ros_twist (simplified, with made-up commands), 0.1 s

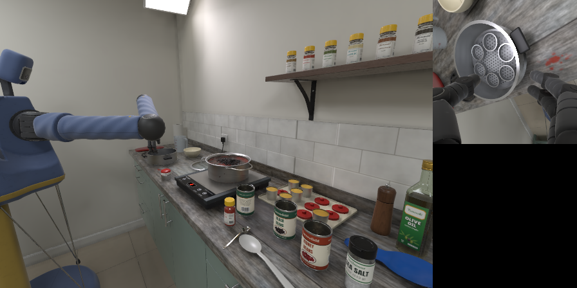R 672 -367 152, 38 19 -91, -81 -41 -42, 88, tips 0 -56 176, 15 55 178, -15 55 178. Base. Camera -324 -1437 468, 85 48 -22, 49 -87 -3

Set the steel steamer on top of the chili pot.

twist: {linear: {x: 0.000, y: 0.000, z: 0.000}, angular: {x: 0.00, y: 0.00, z: 0.00}}
gripper: {position: 0.088}
thumb: {thumb_x: 0.000, thumb_y: 0.000, thumb_z: 0.000}
index: {index_x: 0.000, index_y: 0.000, index_z: 0.000}
middle: {middle_x: 0.000, middle_y: 0.000, middle_z: 0.000}
cmd_vel: {linear: {x: 0.000, y: 0.000}, angular: {z: 0.00}}
